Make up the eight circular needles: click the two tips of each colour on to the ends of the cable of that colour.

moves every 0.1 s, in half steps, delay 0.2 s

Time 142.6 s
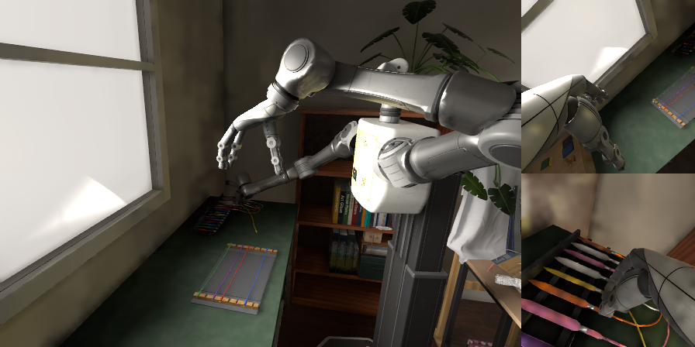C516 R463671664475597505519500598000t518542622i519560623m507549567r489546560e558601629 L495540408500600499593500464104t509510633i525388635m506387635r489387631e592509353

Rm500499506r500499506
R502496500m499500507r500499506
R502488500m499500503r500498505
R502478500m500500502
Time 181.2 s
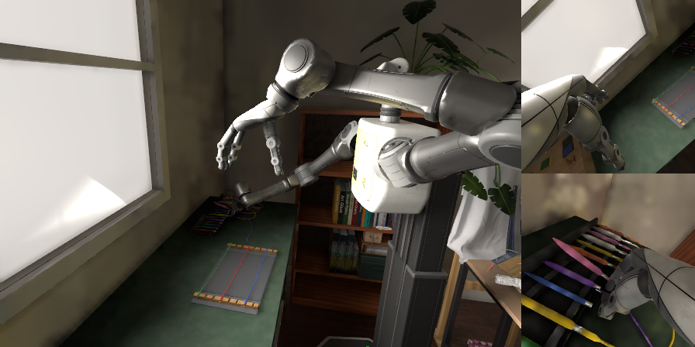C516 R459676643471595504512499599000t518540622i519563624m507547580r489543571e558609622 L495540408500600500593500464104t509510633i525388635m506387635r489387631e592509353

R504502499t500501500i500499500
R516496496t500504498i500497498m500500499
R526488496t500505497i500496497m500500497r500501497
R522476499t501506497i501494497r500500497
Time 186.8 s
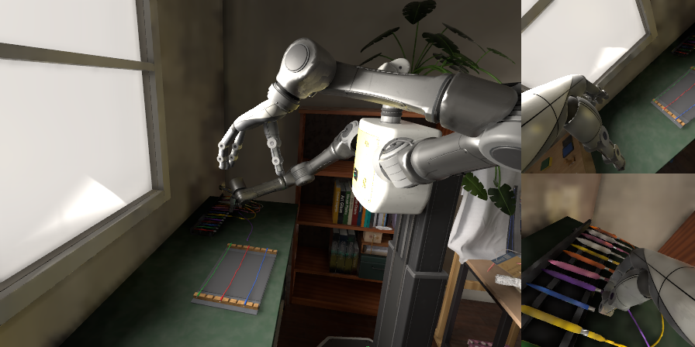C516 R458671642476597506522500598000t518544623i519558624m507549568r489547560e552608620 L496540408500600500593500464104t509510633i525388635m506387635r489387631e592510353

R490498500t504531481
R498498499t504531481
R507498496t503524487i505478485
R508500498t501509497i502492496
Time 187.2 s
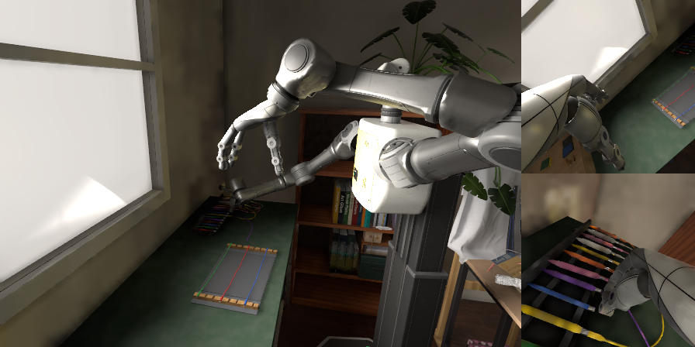C516 R458671642475597506522500598000t518544623i519558624m507549568r489547560e552608620 L495540408500600500593500464104t509510633i525388635m506387635r489387631e591510353

Rt500499500i500501500
R506498499
Rt500498500i499501500
Ri500501500
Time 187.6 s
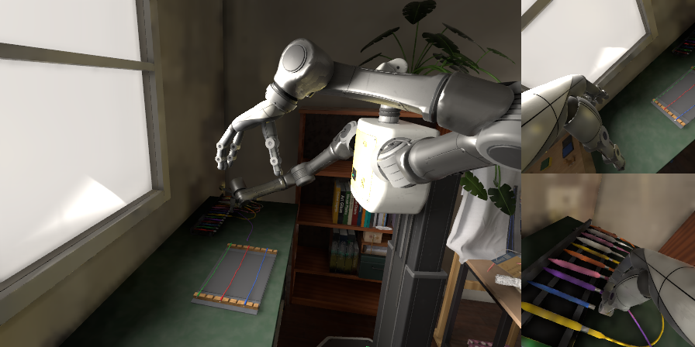C516 R459671641475597505522500598000t518543623i520559624m507549568r489547560e553608620 L495540408500600500593500464104t509510633i525388635m506387635r489387631e592510353

Rt500497500i500503500
Rt499494500i499506500m500500502r500499504
Rt499494499m500498508r500497507
Rr500497507
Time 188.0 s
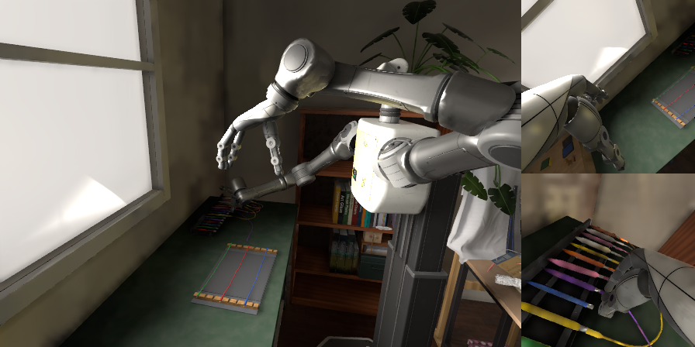C516 R459671641475597505522500598000t518541623i519561624m507549568r489547560e554608621 L495540408500600500593500464104t509510633i525388635m506387635r489387631e592509353

Rm500499508r500499506
Rm500500505r500500504
R502496501m500500502r500500503
R502488501m499500502
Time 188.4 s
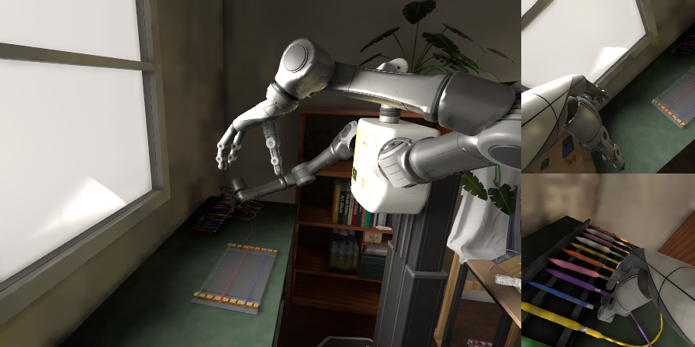C516 R459671641475597505522500598004t517536622i518566624m507547577r489544569e554608621 L495540408500600500593500464104t509510633i525388635m506387635r489387631e592509353

R504478499
R507474496
R514472491500496500500e509490514
R523472474500480502500t500501500e531490530
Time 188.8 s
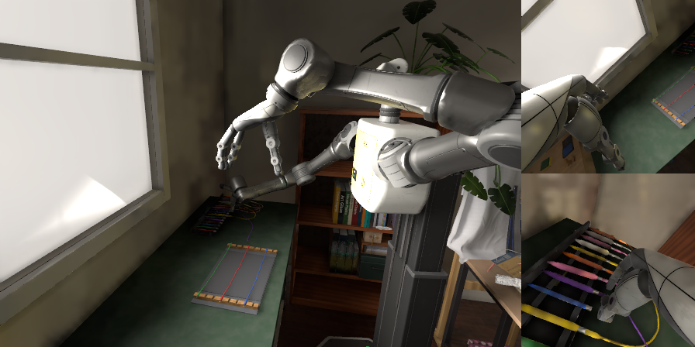C516 R460668641475597505522500598004t517535622i518566624m506547580r489543571e554608621 L495540408500600500593500464104t509510633i525388635m506387635r489387631e592509353

R531472458500462502500e553490543
R537476448499450502500e564488547
R537480438499444502500e564482545
R536486432499440502500e558478540
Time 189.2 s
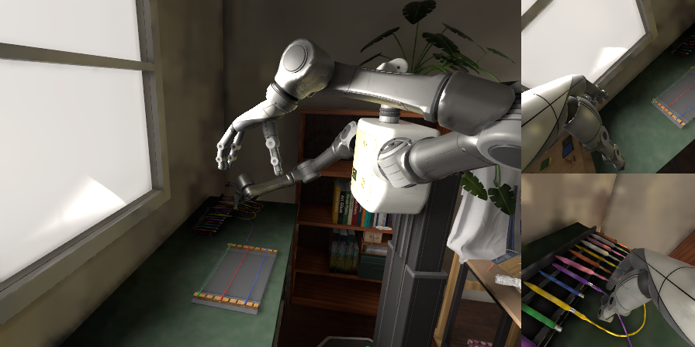C516 R465662634473596501502500600004t517536622i518566624m506547580r489543571e562606628 L495540408500600500593500464104t509510633i525388635m506387635r489387631e592509353

R533492431499440502500e553476535
R531494429497440503500e546474532
R531498429497440503500e540474530
R531500429497442503500e533474525
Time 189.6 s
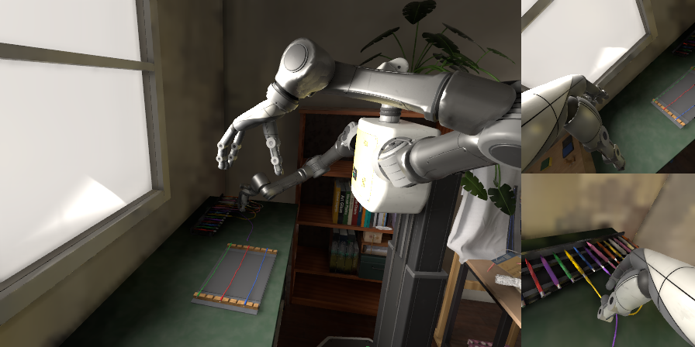C516 R472660619474596489460499592004t517536622i518566624m506547580r489543571e575601637 L495540408500600500593500464104t509510633i525388635m506387635r489387631e592509353

R528500428497440503500
R527502428496440501500
R528506428496440501500
R527510428496440501500
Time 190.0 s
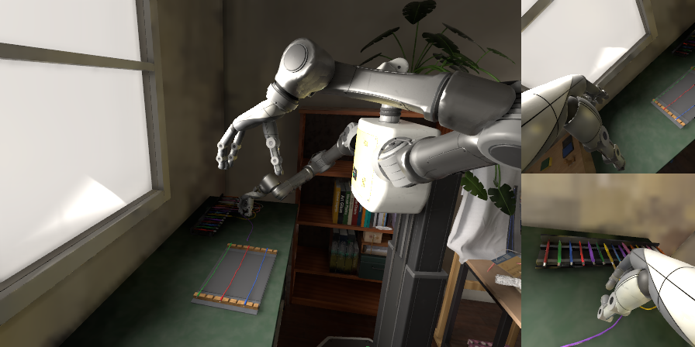C516 R478660603480595478424500565004t517536622i518566624m506547580r489543571e582596642 L495540408500600500593500464104t509510633i525388635m506387635r489387631e592509353

R525512431494444501500e493476512
R524514437496454501500
R522514446496466501500
R517512459498482500500
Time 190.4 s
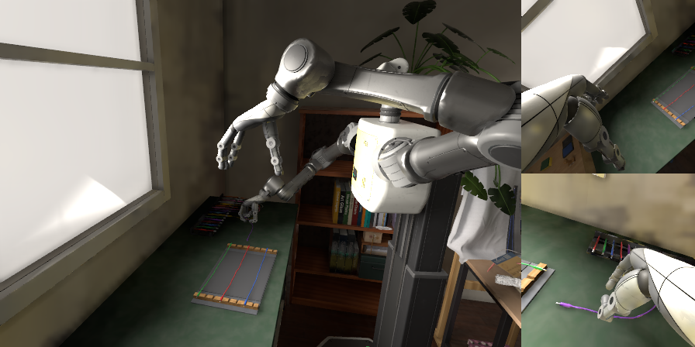C516 R484662587491595470404500529004t517536622i518566624m506547580r489543571e583591645 L495540408500600500593500464104t509510633i525388635m506387635r489387631e592509353

R514510472
R509504486
R503500495498500500500
hold
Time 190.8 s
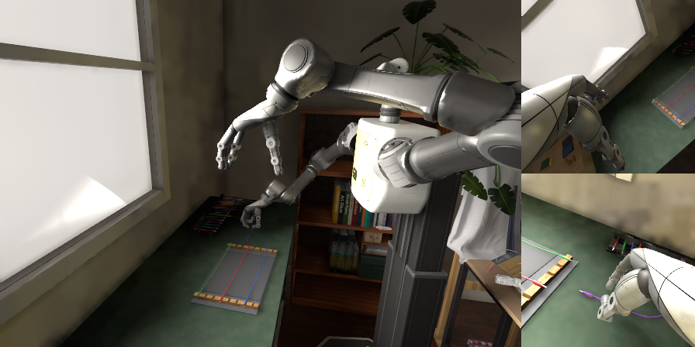C516 R488665579495595468402500518004t517536622i518566624m506547580r489543571e582593644 L495540408500600500593500464104t509510633i525388635m506387635r489387631e592509353

hold
hold
hold
R495512489
R488526476502500500500
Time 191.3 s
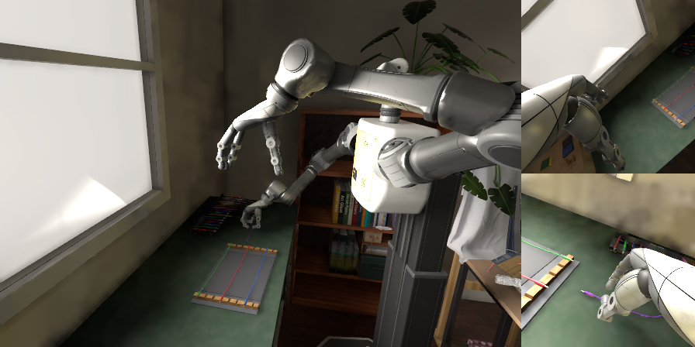C516 R488665579494594468402500518004t517536622i518566624m506547580r489543571e582593644 L495540408500600500593500464104t509510633i525388635m506387635r489387631e592509353

R485530471
R487528472502500501500
R493528477504500501500
R498524484
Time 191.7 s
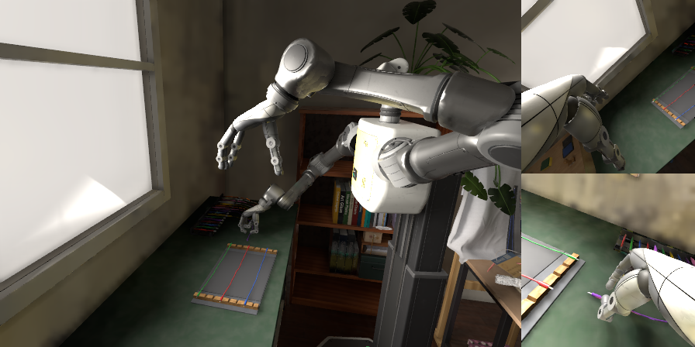C516 R485671574495595469402500518004t517536622i518566624m506547580r489543571e580599640 L495540408500600499593500464104t509510633i525388635m506387635r489387631e592509353

R500518492
R501512498
R502506500
hold
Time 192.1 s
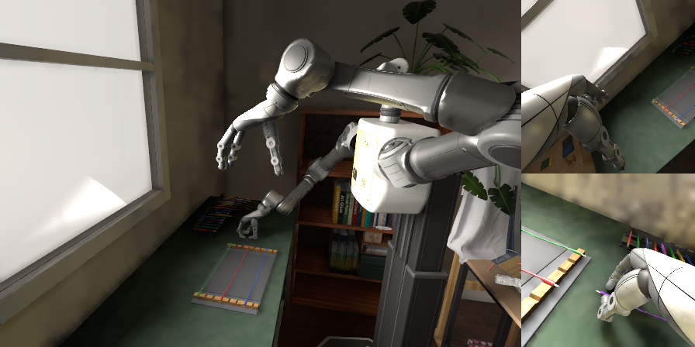C516 R484676571495595470402500518004t517536622i518566624m506547580r489543571e578604636 L495540408500600500593500464104t509510633i525388635m506387635r489387631e592509353

R502502501t500502500i500498500
Rt501505500i501495500
hold
Rt501505500i501495500
Rt501505500i500496500
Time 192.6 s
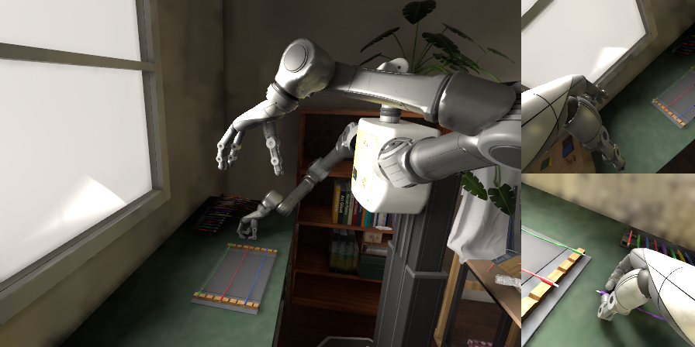C516 R484676571494595470402500518000t518539622i519563624m506547580r489543571e578605635 L495540408500600500593500464104t509510633i525388635m506387635r489387631e592509353

Ri500496500
Rt500501500i499500500
Rt500503498i500497498m500500499
Rt500504498i500496498m500500497r500500497
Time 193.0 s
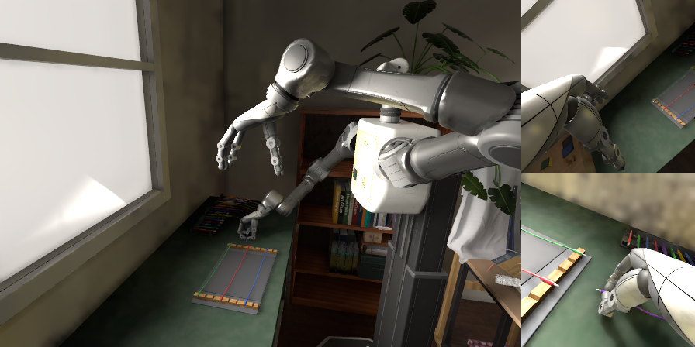C516 R484676571494595470402500518000t518543623i519559624m506547580r489543571e578605635 L495540408500600500593500464104t509510633i525388635m506387635r489387631e592509353

R502494501i501495498e491490506
R502484501t500504499m500500497r500500497e490484509
R502474500500498500500t500505498m500500497r500501497e492484510
R502470500t500506498m500500497
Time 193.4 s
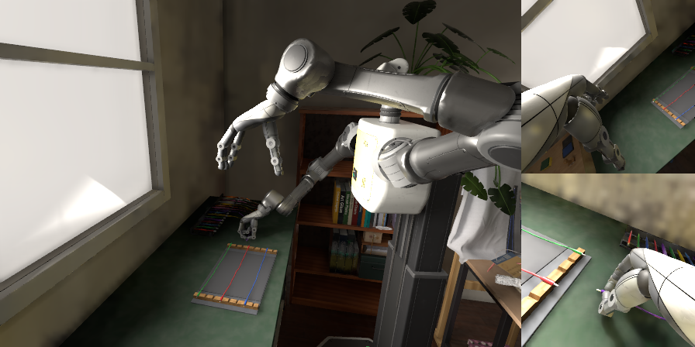C516 R484676571494595470402500518000t518543622i519558623m507547577r489543568e578604636 L495540408500600500593500464104t509510633i525388635m506387635r489387631e592510353

R502480500t500504499i500497499m500500497r500500497
R502492501m500500497r500501497
Rt500504498
Rt500505498i501496498m500501498
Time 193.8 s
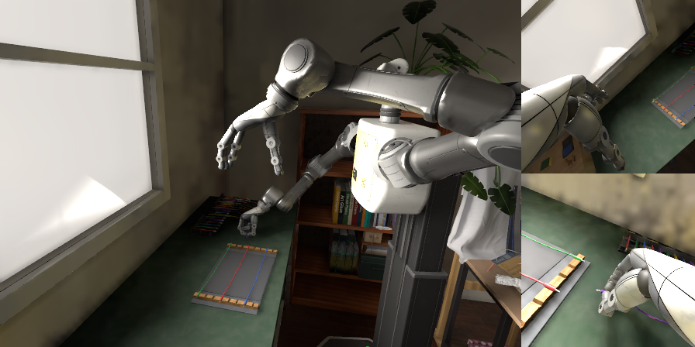C516 R484671571495595470401500517000t518543622i519559623m507547573r489544565e577601638 L495540408500600500593500464104t509510633i525388635m506387635r489387631e592510353

R502496501500502500500
R502484510500508500500
R503470522500516500500
R504462536502530500500
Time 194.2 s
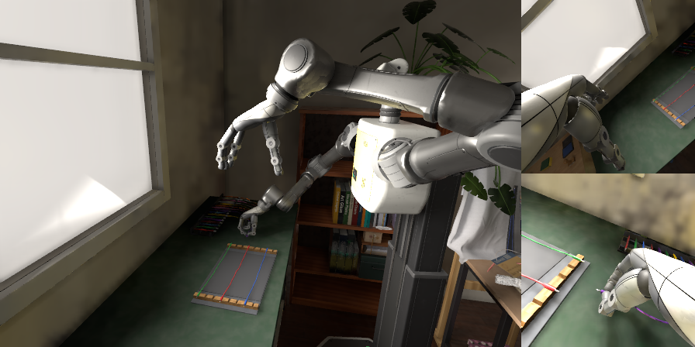C516 R484670571494595470402500518000t518543622i520558623m507548571r489545563e577601638 L495540408500600500593500464104t509510633i525388635m506387635r489387631e592510353

R505460546502546500500
R502468555502558500500t500506498i500495498m500500499r500500499e514516491
R498478562502562500500t500507497i501494497m500500498r500501498e505520485
R493490567502564500500t500508497i501493497m500501498e499528478
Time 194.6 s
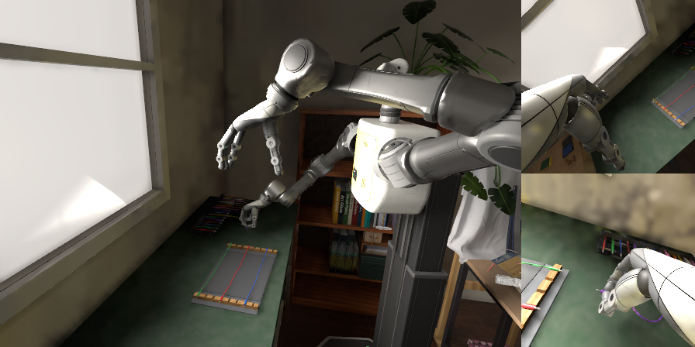C516 R484663580487596473410500544000t518543622i520558623m507548571r489545563e581601639 L495540408500600500593500464104t509510633i525388635m506387635r489387631e592510353

R489500568502566500500t500509496i501492496m500501498e489538470
R482512564501566498500t501510496i502491496r500500499e476542460
R475522559503564497500t501510495e464544451
R466528549503564497500t501510495e449546440
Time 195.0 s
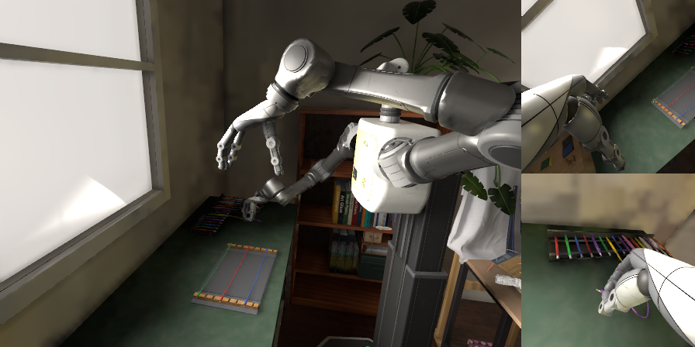C516 R482661595477596482441501581000t518543623i519558623m507549568r489546561e582606635 L495540408500600500593500464104t509510633i525388635m506387635r489387631e592509353

R458534540503566497500t500510495i501491495e434546429
R449534530501566498500t501510495e420540420
R444530523502564500500t500510495e410530414
R444518515504554499500t501510495r500501500e412514422
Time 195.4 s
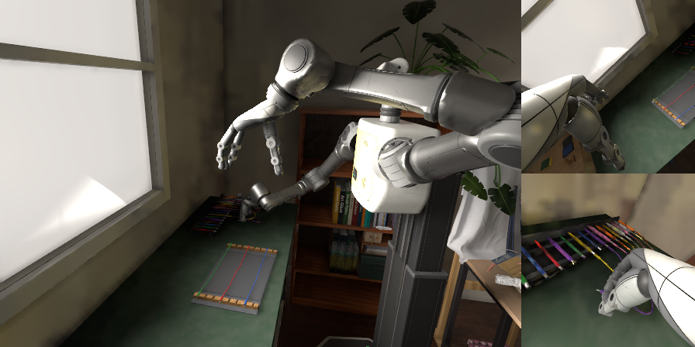C516 R473668606474596495486501599000t518543622i520558624m507549568r489546561e572615623 L495540408500600499593500464104t509510633i525388635m506387635r489387631e592509353

R449506512502540500500t501511496
R459498509500522500500t501511496
R469496507t501511496
R485496506t500509496i501493496
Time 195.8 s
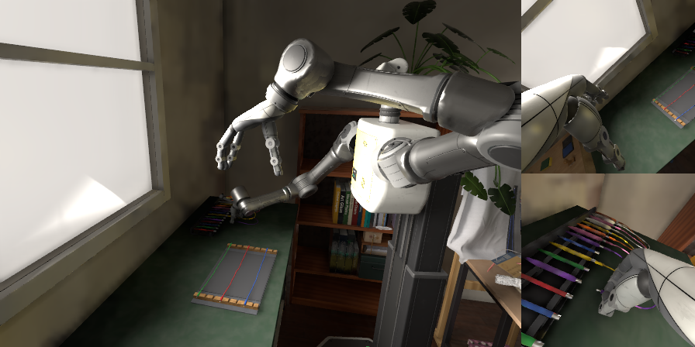C516 R462672609474597505521501598000t518543623i519558623m507549568r489547560e555619608 L495540408500600500593500464104t509510633i525388635m506387635r489387631e592509353

R496498501t500506497i501496498
Rt500505497r500499500
Rt500505497m500499501r500499501
Rt500505498m500499502
